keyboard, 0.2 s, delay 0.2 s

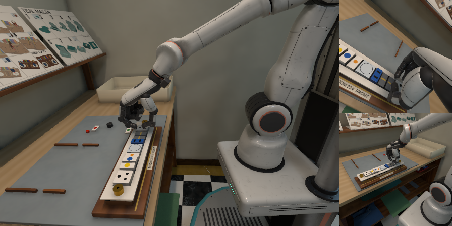R -132 343 575, -1 100 1, -100 -1 8, 4, tips 24 47 155, 25 84 157, 9 61 105, -14 57 94, -30 55 84. Base. Camera 429, -3 45 89, 100 6 0

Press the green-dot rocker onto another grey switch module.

> x4 thumb 0 4 0 index 0 -3 0
